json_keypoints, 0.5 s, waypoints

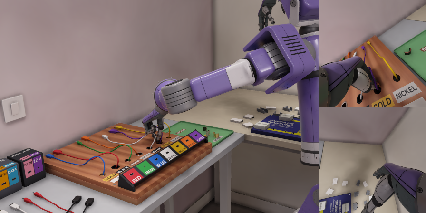R 562 -368 436, -44 18 -88, 83 -29 -47, 96, tips 15 -12 123, 21 106 124, 4 106 125, -13 107 122. L 494 352 57, -9 -3 -100, -91 -40 10, 0, tips 15 -39 124, 17 -53 126, 6 -44 66, -10 -41 59. Base. Camera -763 1141 645, 80 -52 -29, -55 -83 -5
{"right": {"points": [614.5, -389.8, 542.0, 513.6, -351.3, 463.9, 609.8, -385.3, 408.8], "thumb": [15.0, -12.1, 123.0], "index": [21.1, 105.7, 124.2], "middle": [4.0, 106.3, 125.3], "ring": [-12.5, 106.7, 121.6]}, "left": {"points": [504.8, 355.7, 176.9, 484.8, 347.9, 58.4, 503.0, 355.8, 56.5], "thumb": [14.9, -39.1, 124.2], "index": [17.3, -52.5, 125.7], "middle": [6.1, -43.6, 66.1], "ring": [-9.9, -41.3, 58.9]}, "base": [0.0, 0.0, 0.000]}

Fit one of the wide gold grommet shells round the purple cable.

{"right": {"points": [614.4, -389.7, 542.1, 513.5, -351.1, 464.0, 609.7, -385.2, 409.0], "thumb": [14.9, -12.0, 123.1]}, "left": {"points": [470.9, 347.3, 172.0, 483.7, 347.9, 52.3, 501.7, 355.7, 55.9], "thumb": [15.9, -44.8, 122.5], "index": [17.8, -47.0, 123.9], "middle": [6.1, -43.6, 66.0], "ring": [-9.9, -41.4, 58.8]}, "base": [0.1, 0.1, 0.000]}
